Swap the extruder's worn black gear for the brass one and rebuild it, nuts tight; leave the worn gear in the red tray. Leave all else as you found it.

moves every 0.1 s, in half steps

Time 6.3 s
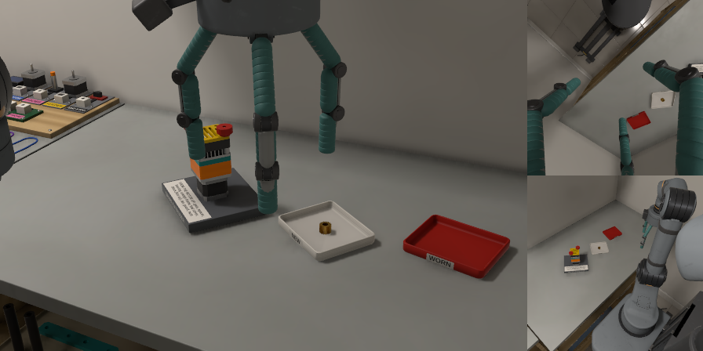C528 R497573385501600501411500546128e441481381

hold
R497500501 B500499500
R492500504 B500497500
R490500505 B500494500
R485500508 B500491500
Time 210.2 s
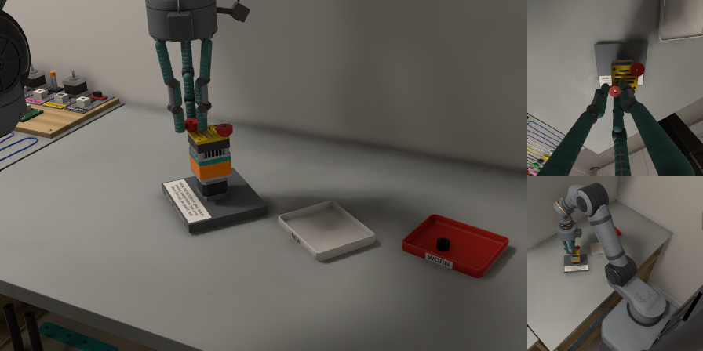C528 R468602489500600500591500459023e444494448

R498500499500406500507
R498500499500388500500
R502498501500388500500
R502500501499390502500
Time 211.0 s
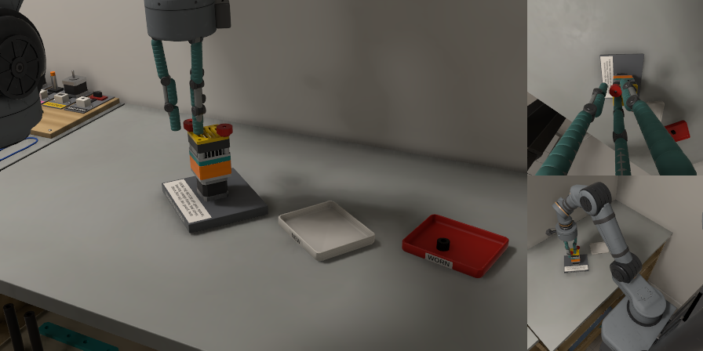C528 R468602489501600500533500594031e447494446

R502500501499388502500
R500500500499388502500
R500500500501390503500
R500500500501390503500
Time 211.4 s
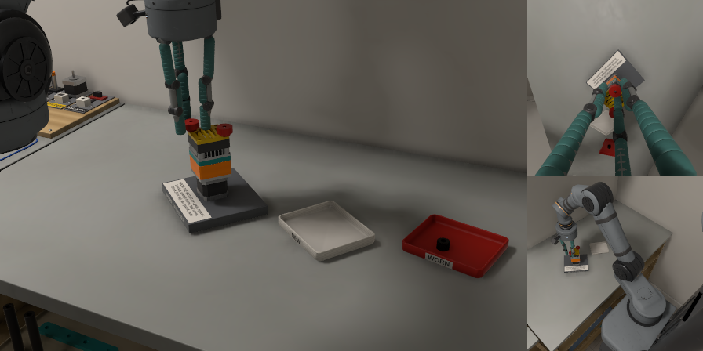C528 R468602489500600500453500588031e448495445

R501500498499390502500
R500500500500390500500
R500500500500388500500
R500500500499388502500
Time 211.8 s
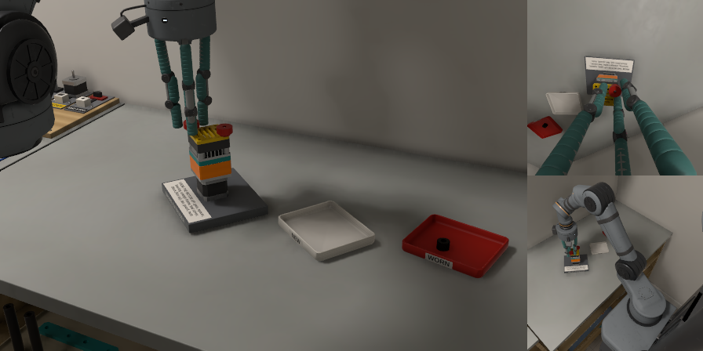C528 R468602489500600500403500524031e449495444

R500500500499390502500
R500500500499390502500
R502500501500390500500
R500500500500390500500
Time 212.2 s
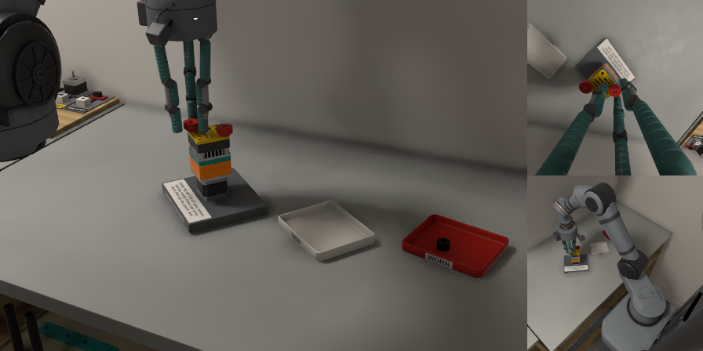C528 R468602489500600500411500454031e450496443

R500500500499390502500
R500500500499388502500
R500500500500388500500
R500500500500390500500
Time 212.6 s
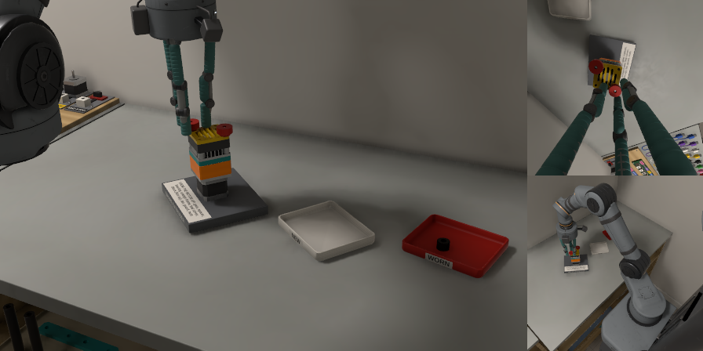C528 R468602489500600500485500401031e451497442

R500500500499390502500
R500500500499390502500
R500500500500396500500
R500500500500436500500
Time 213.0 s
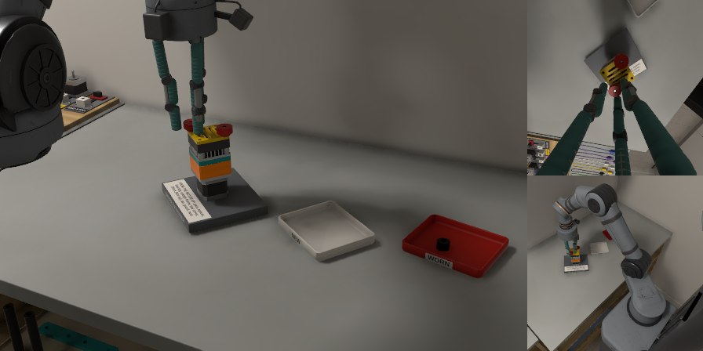C528 R468602489500600500558500418031e451497442

R500500500500486500484
R500500500500546500500e503504497
R500500500500594500500
R500500500500616500500
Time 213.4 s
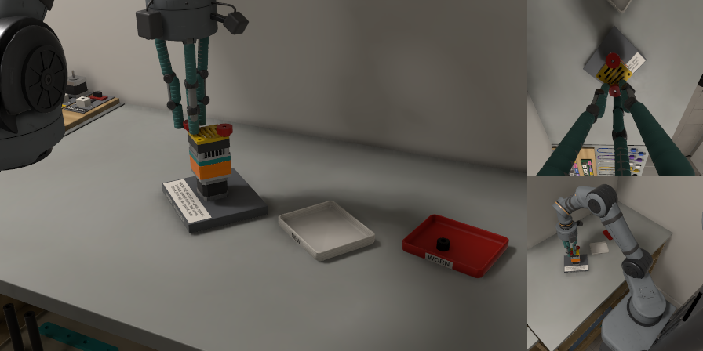C528 R468602489500600500519500402024e452498442

R500500500501620498500
R500500500501620498500
R500500500500618500500
R500500500500620500500
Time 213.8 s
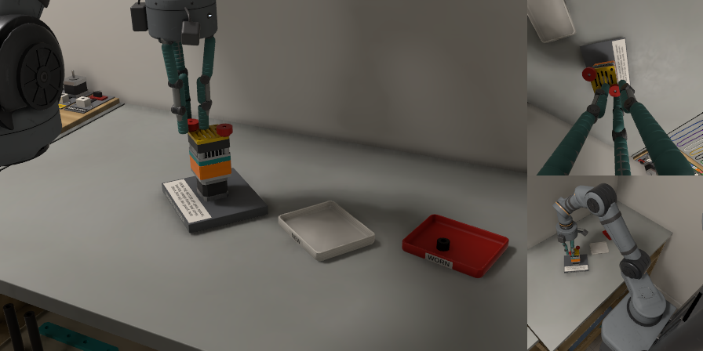C528 R468602489500600500435500424023e451497442

R500500500500620500500
R500500500501618498500
R500500500501618498500
R500500500500620500500
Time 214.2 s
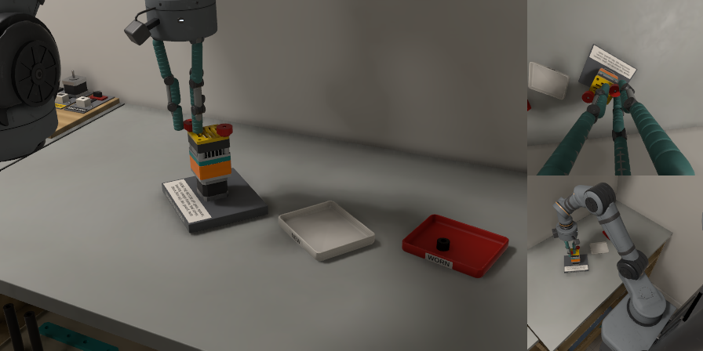C528 R468602489500600500400500503023e450496443

R500500500500620500500
R500500500500620500500
R500500500501620498500
R500500500501618498500
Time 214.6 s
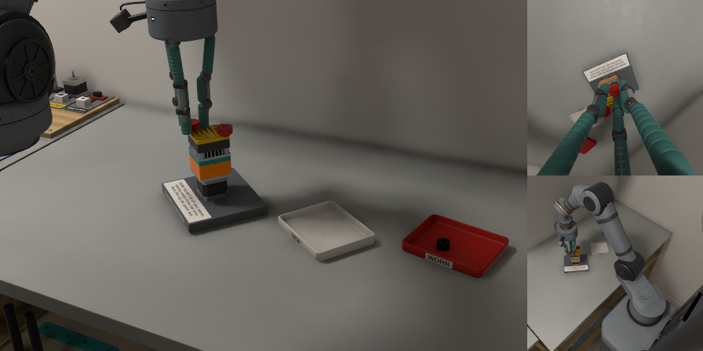C528 R468602489500600500440500580023e449495444

R500500500501618498500
R500500500500620500500
R498500499498620499500
R498500499499618497500e497500503
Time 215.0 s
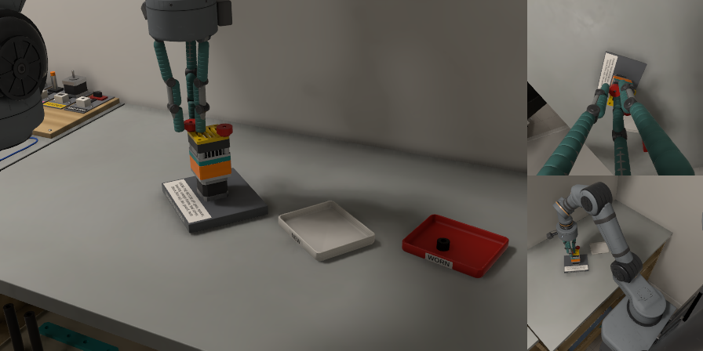C528 R468602489500600500525500597023e447494446

R498500499499618497500
R498500499500620500500
R498500499500620500500
R498500499501620498500
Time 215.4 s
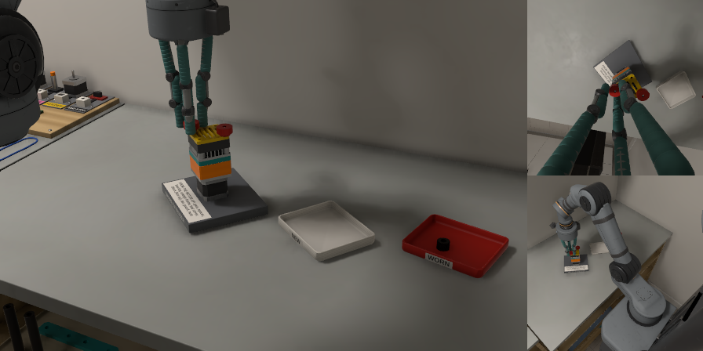C528 R468602489500600500591500541023e447494446

R498500499501620498500
R498500499498618499500
R498500499498610499500
R498500499500570500500
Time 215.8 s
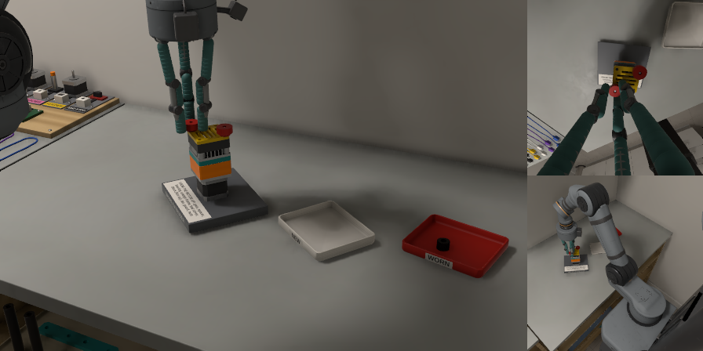C528 R468602489500600500592500461023e445494448

hold
hold
R498500499500500500500
hold
hold
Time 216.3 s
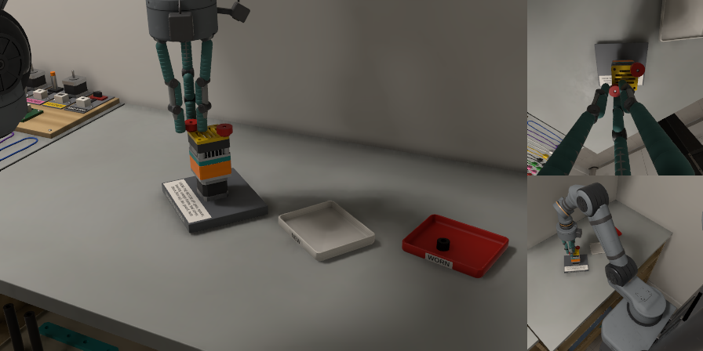C528 R468602489500600500590500457023e444494448

R498500499500452500510
R498500499500406500508
R498500499500390500500
R502500501500390500500
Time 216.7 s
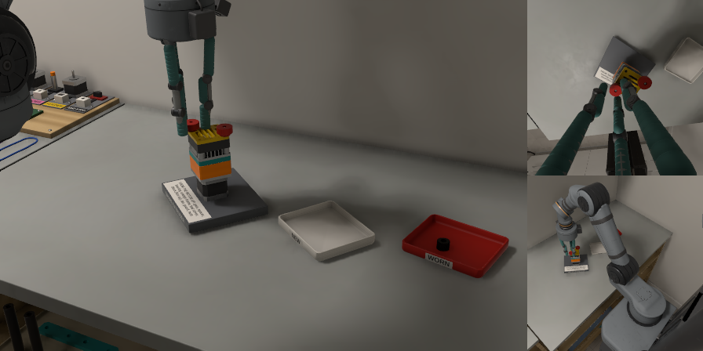C528 R468602489500600500600500510031e445494447

R502500501500390500500
R502500501499388502500
R500500500499388502500
R500500500499390502500
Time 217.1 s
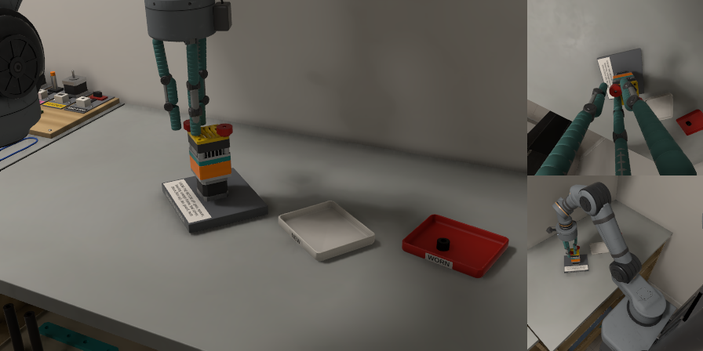C528 R468602489500600500551500586031e447494446

R500500500502390501500
R500500500501390503500
R500500500499390502500
R502500501499390502500
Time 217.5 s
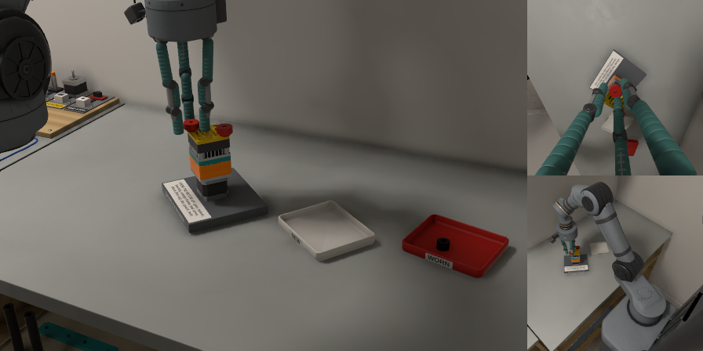C528 R468602489500600500471500596031e448495445

R500500500500388500500
R500500500500388500500
R500500500499390502500
R500500500499390502500
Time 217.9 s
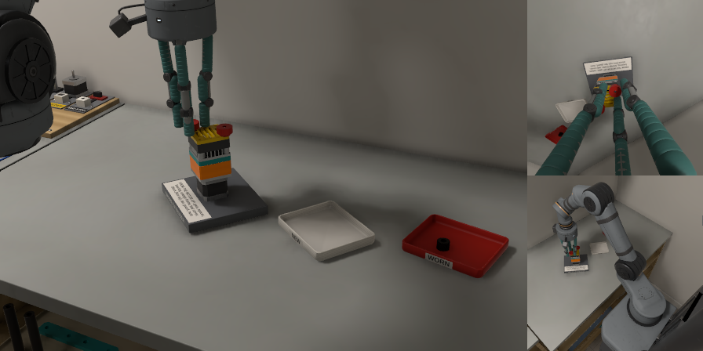C528 R468602489500600500410500543031e449495444

R500500500499390502500
R500500500499390502500
R500500500499390502500
R502500501500390500500
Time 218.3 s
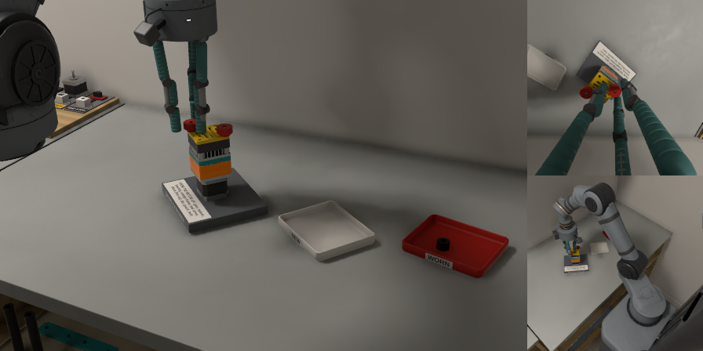C528 R468602489500600500407500463031e450496443

R500500500500388500500
R500500500499388502500
R500500500499390502500
R500500500499390502500e507508492
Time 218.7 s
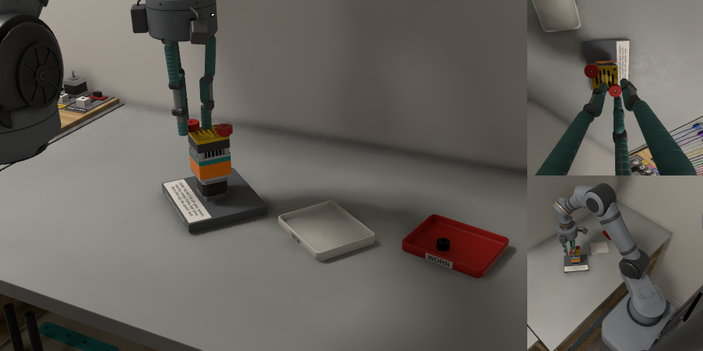C528 R468602489500600500465500406031e451497443

R500500500500390500500
R501500498500396500500
R500500500499436502500
R499500502500484500484
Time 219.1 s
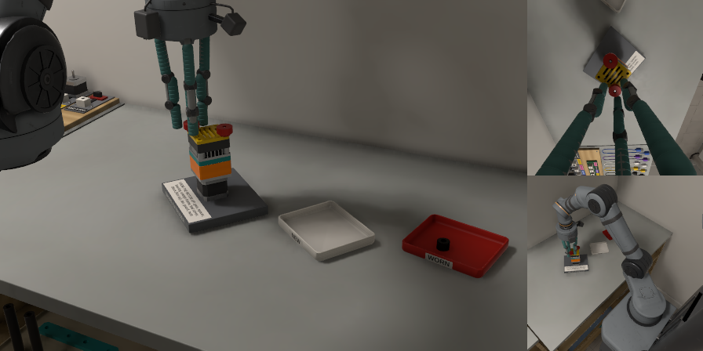C528 R468602489500600500524500403031e452498442

R500500500500544500500
R500500500500590500500
R500500500500610500500
R500500500501614498500
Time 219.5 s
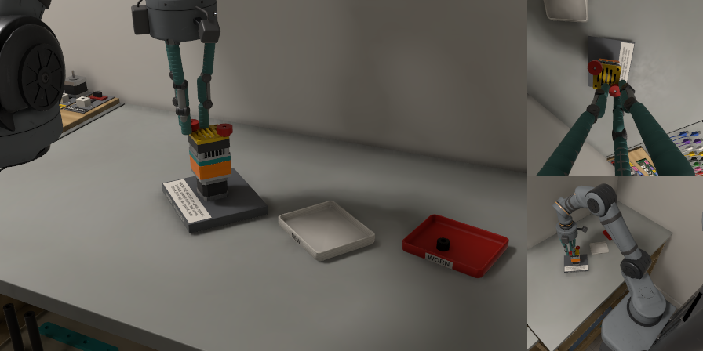C528 R468602489500600500460500408023e451497442

R500500500501614498500
R500500500501614498500
R500500500500614500500
R500500500500612500500
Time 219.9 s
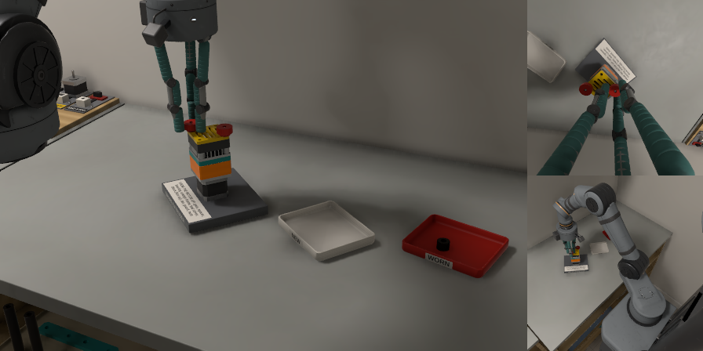C528 R468602489500600500405500470023e451496443

R500500500501612498500
R500500500501614498500
R500500500501614498500
R500500500501614498500
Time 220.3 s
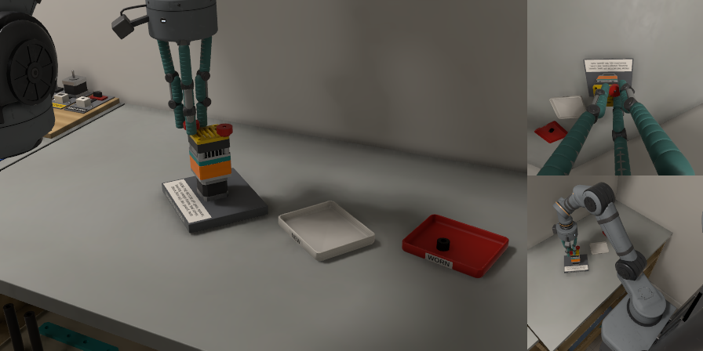C528 R468602489500600500414500552023e450496444

R500500500501614498500
R500500500501612498500
R500500500499612497490
R500500500499614497500e497500501
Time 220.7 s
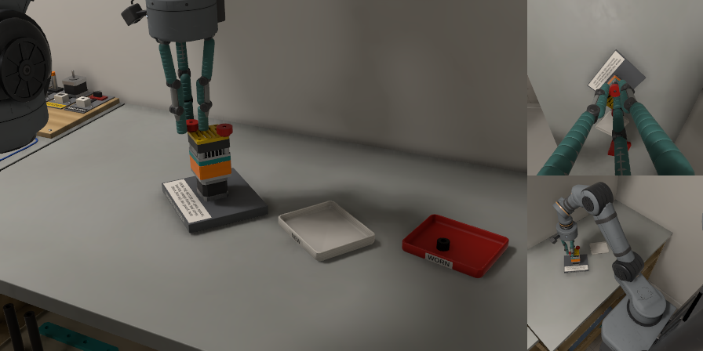C528 R468602489500600500482500598023e448495445

R498500499501614498500
R498500499501614498500
R498500499501614498500
R498500499499608497500
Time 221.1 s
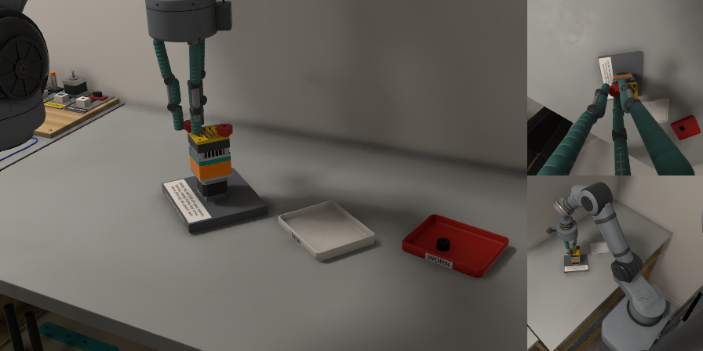C528 R468602489500600500561500580023e448494445

R498500499498570499500
hold
hold
R498500499500504500500
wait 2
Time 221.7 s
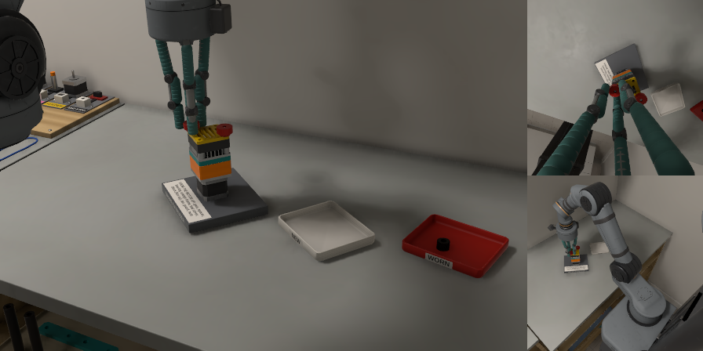C528 R468602489500600500575500566023e447494446

R498500499500548500500
R498500499500594500500
R498500499500612500500
R498500499500614500500
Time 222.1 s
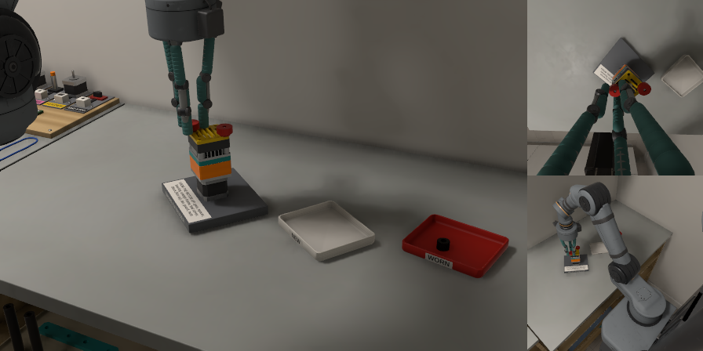C528 R468602489500600500598500521023e446494447

R498500499498616499500
R498500499498610499500
R498500499500574500500
hold
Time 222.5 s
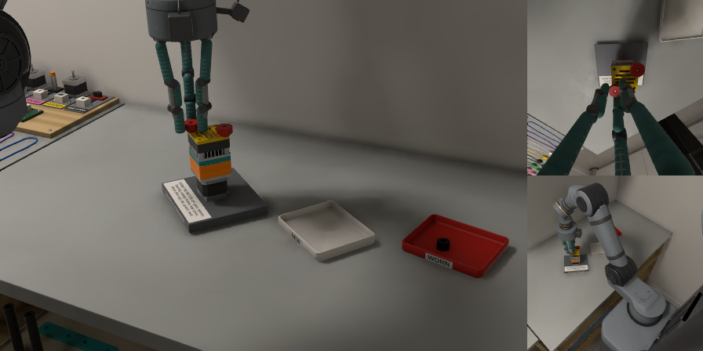C528 R468602489500600500588500453023e444494448

hold
hold
R498500499498500499511
hold
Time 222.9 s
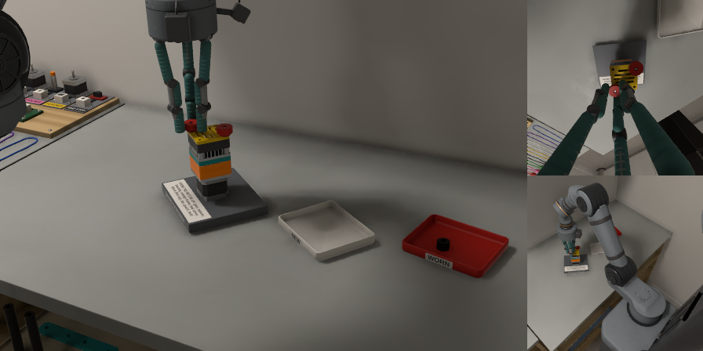C528 R468602489500600500587500450024e444494448

hold
hold
R502490501
R500474500
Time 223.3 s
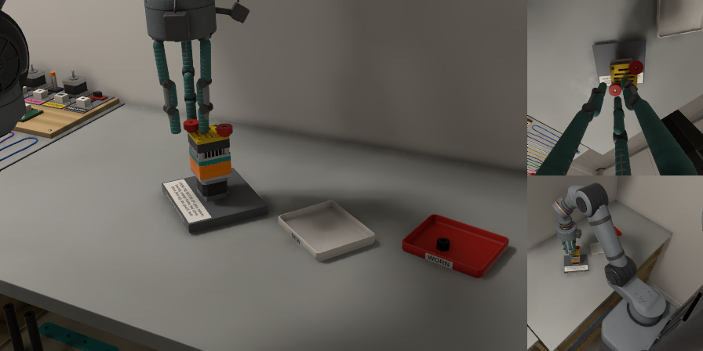C528 R468601489500600500587500451034e443494448

R495450490500500500540
R486424477500498500540
R473420454500496500540
R456438426499494502540
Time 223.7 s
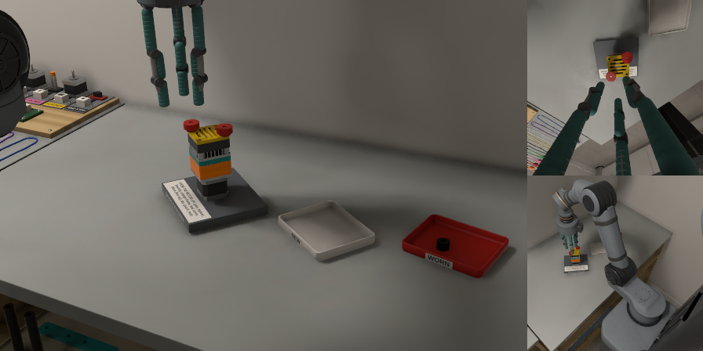C528 R465587484501600500588500452047e438487438

R453462422499492502540
R464482441497494501534
R479496466497496501500
hold
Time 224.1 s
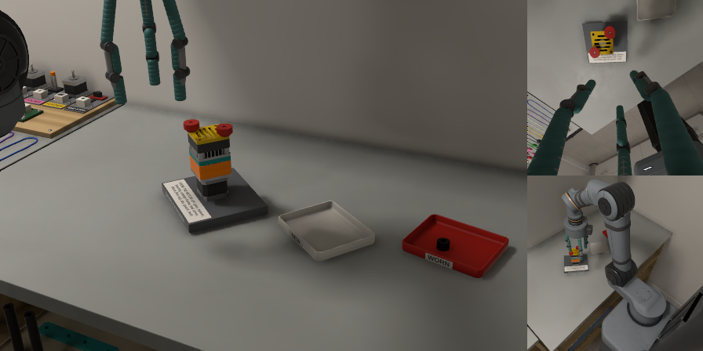C528 R457582471500600501590500456082e430482426

R499502497
hold
hold
hold
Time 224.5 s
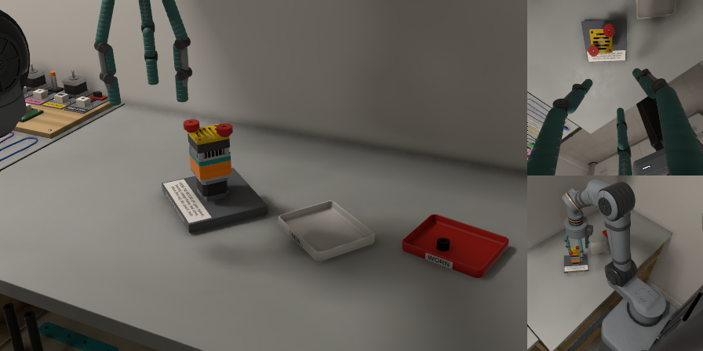C528 R457582471500600500590500456090e431482426

hold
hold
hold
hold
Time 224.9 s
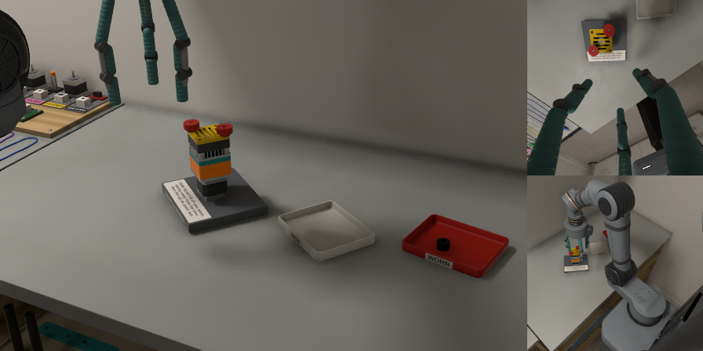C528 R457582471500600500590500456090e431482426

hold
hold
hold
hold
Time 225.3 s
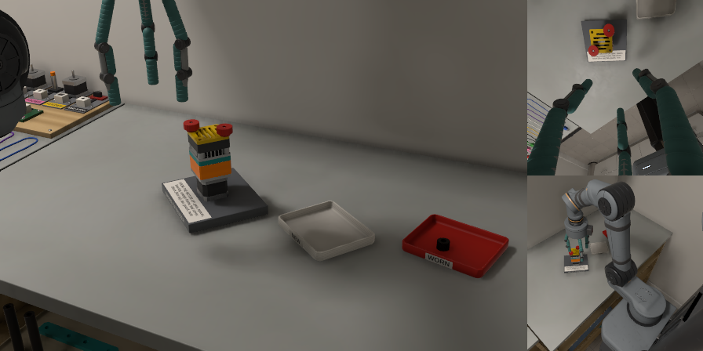C528 R457582471500600500590500456090e431482426

done
